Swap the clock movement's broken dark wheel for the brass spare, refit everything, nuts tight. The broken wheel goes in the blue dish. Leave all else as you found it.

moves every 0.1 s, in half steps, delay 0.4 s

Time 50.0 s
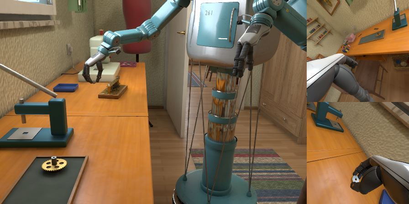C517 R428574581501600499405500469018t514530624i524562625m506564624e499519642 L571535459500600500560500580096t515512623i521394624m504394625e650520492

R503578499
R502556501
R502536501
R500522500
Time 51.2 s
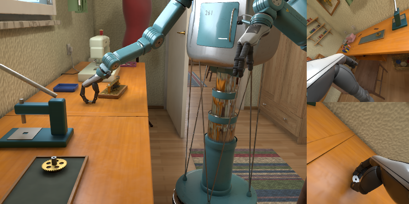C517 R425598577500600500400500504018t514530624i524562625m506564624e502524621 L571535459500600500560500580096t515512623i521394624m504394625e650520492

Rt500499500i500502500m500502500
Rt500498500i500502500m500503500
Rt500495500i500506500m500506500
Rt500492500i500509500m500508501
Rm500505501
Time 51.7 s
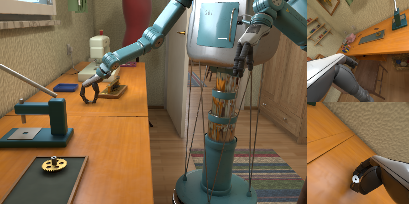C517 R425598577500600500400500504021t514528624i524564625m506565624e502524621 L571535459500600500560500580096t515512623i521394624m504394625e650520492

Rt501496500m500503501
hold
hold
hold
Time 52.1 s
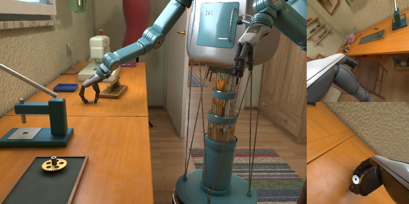C517 R425598577500600500400500504036t514521624i524572625m506572625e502524621 L571535459500600500560500580096t515512623i521394624m504394625e650520492

Rm501500500
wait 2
R500498500
R500476500
R500448500
R500420500
R502406505500504500500e489490539
R507412523500524500500
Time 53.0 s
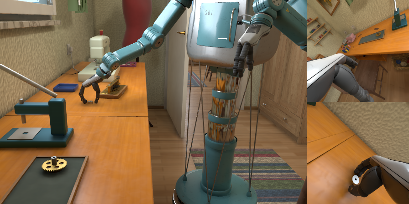C517 R426598577500600500400500504038t515520624i524574625m507573626e502524622 L571535459500600500560500580096t515512623i521394624m504394625e650520492

R516430549501548498500
R523460567501566498500
R525486577500576500500
R526502579500580500500
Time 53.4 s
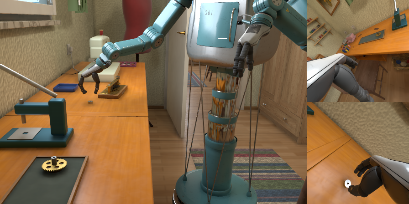C517 R426581577499600500400499507038t515520624i524574625m507573626e501523630 L571535459500600500560500580096t515512623i521394624m504394625e650520492

R525506581501580498500
R525504581503580499500
R526504579503580499500e503504488
R526504579502580501500e500500491
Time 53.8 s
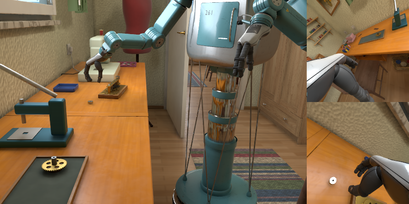C517 R430574591499600500414500552038t515520624i524574625m507573626e505526630 L571535459500600500560500580096t515512623i521394624m504394625e650520492

R525504581502580501500
R525504581501580498500
R526504579501580498500
R526502579500580500500
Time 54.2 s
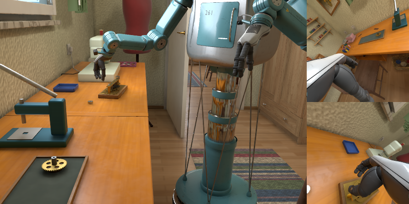C517 R435574608500600500455500589038t515520624i524574625m507573626e506527628 L571535459500600500560500580096t515512623i521394624m504394625e650520492

R525502581502580501500e494498464
R525502581502578501500e490494445
R529506577501578498500e479486453
R527504578501576498500e467476476
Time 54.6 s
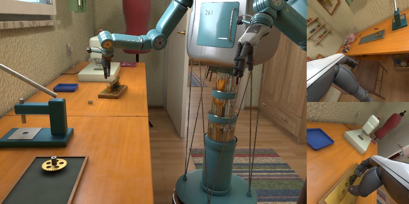C517 R440575624500600500511500599038t515520624i524574625m507573626e505526627 L571535459500600500560500580096t515512623i521394624m504394625e650520492

R526504575503574499500e460472495
R521504562503562499500e464472508
R515502546503548499500e469476515
R508500526501526498500
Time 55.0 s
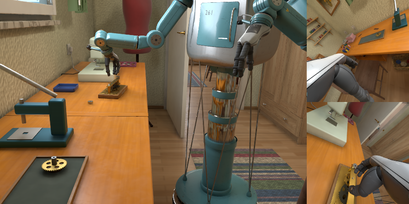C517 R445575639499600499557501582038t515520624i524574625m507573626e503525620 L571535458500600500560500580096t515512623i521394624m504394625e650520492

R502498510500510500500
hold
R500500500
hold
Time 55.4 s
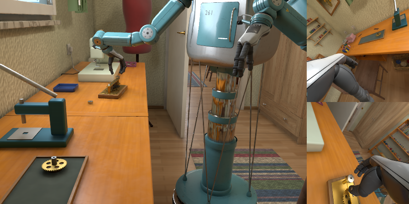C517 R449576653500600500588500547038t515520624i524574625m507573626e495519621 L571535459500600500560500580096t515512623i521394624m504394625e650520492

hold
R502514501t500502500i500498500m500498500e498496495
R502528501t500503500e495494491
R500532500t501510498i499495499m499495498
R500526500t500502500i500499500m500498500
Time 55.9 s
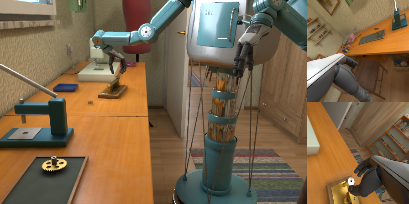C517 R449576653500600500589500545038t515520624i524574625m507573626e495519621 L571535459500600500560500580096t515512623i521394624m504394625e650520492

R500514500t500508499i499496500m500496499
Rt499497501i500501501m500502501
R500500500
Rt500499501i500498500m500498501
